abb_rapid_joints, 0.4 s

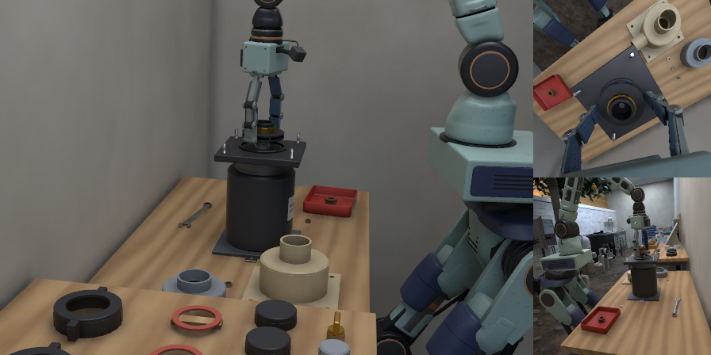R joints 13 19 7 113 -3 49 -157, 460 -57 252, 0 0 -100, 47 88 0, 97. Torso joints 353. Camera 507 1360 571, -4 -96 -28, -100 3 4
MoveAbsJ [13.5,19.0,6.9,112.5,-2.9,48.7,-157.1], vmax, fine, tool0;
g_MoveTo 97.1;
Set_torso [353.5];

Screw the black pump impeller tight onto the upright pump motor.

MoveAbsJ [13.4,19.0,6.8,112.4,-2.9,48.8,-157.0], vmax, fine, tool0;
g_MoveTo 50.6;
